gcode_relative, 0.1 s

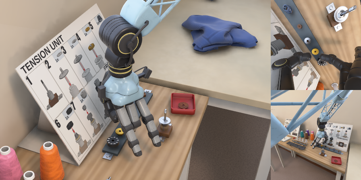R 732 -31 47, 0 0 -100, -74 67 0, 24, tips 0 -26 157, 30 122 159, 0 21 159, -30 120 161. Camera 532 808 778, 15 -80 -58, -98 -20 2

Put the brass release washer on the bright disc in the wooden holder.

G91 G1 X0.0 Y0.0 Z0.0 A0.0 B0.0 C0.0 S24.7
